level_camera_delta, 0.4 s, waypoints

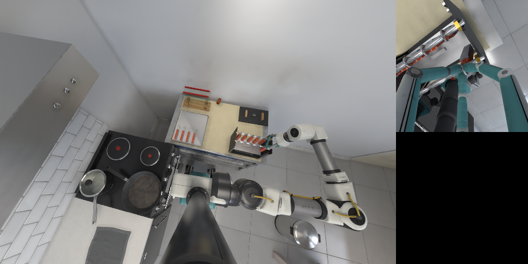R 476 896 244, -9 100 3, 22 5 -97, 0, tips 0 -4 199, 4 2 200, -5 4 200. Camera 1132, -1 93 36, 100 1 0

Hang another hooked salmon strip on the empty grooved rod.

R499504496t500496500i502502499m498500499
